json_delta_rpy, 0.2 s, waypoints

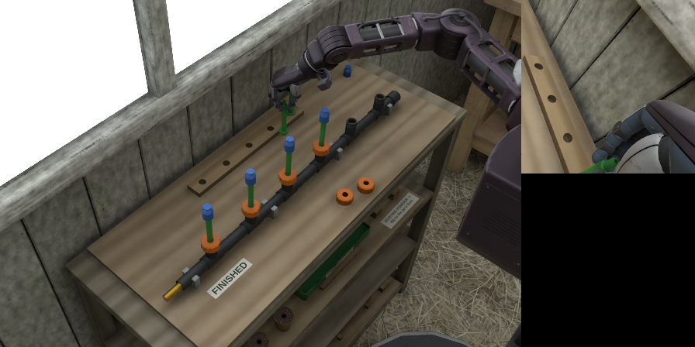R 602 -7 1029, 0 0 -100, 86 51 0, 5, tips 13 30 104, 19 47 105, 5 48 105, -8 34 49, -18 34 44. Base. Camera -67 817 1960, 45 -50 -74, -74 -67 1

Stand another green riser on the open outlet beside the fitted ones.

{"arm": {"position": {"x": -38.4, "y": -41.8, "z": 20.0}, "rotation": {"roll": -0.1, "pitch": 0.5, "yaw": 0.0}, "grip": 0.00, "thumb": {"thumb_x": 0.7, "thumb_y": 8.6, "thumb_z": -2.7}, "index": {"index_x": -0.7, "index_y": -3.7, "index_z": -1.5}, "middle": {"middle_x": -0.3, "middle_y": -4.6, "middle_z": -1.9}, "ring": {"ring_x": -0.1, "ring_y": 0.1, "ring_z": -0.1}, "little": {"little_x": 0.4, "little_y": 0.0, "little_z": -0.1}}}
